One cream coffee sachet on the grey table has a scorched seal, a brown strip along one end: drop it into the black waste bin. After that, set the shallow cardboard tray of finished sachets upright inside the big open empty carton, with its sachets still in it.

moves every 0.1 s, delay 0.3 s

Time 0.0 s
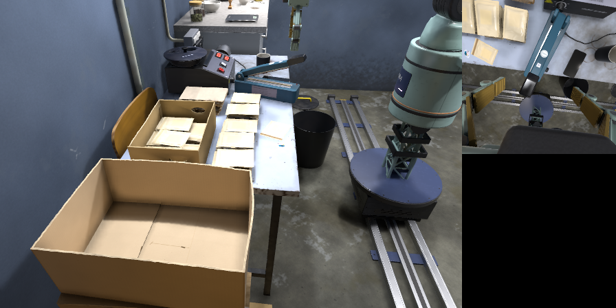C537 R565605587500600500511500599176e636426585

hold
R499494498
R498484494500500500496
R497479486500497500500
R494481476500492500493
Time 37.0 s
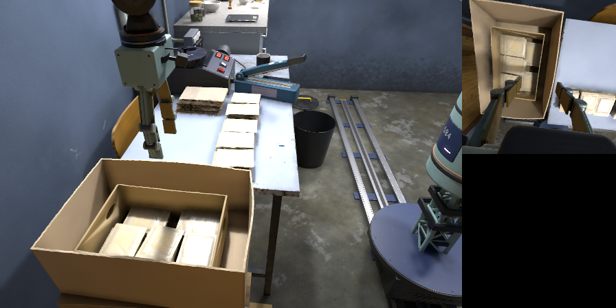C537 R454607406500600500513500599100e567495430

hold
hold
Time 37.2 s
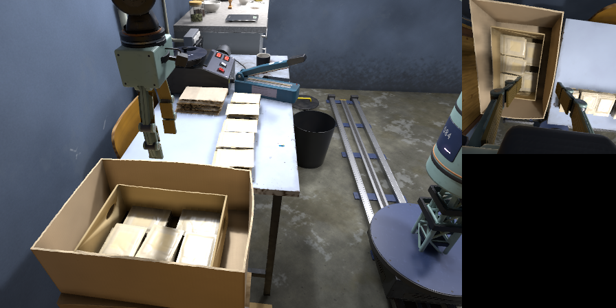C537 R454607406500600500513500599100e567495430

hold
hold
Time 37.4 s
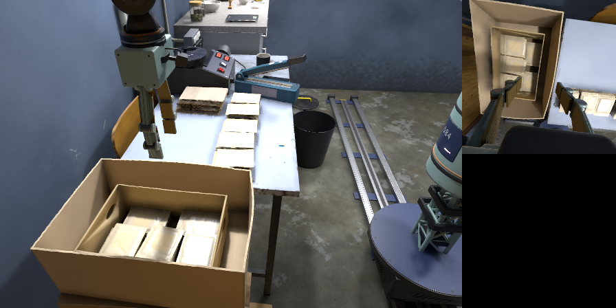C537 R454607406500600500513500599100e567495430

done
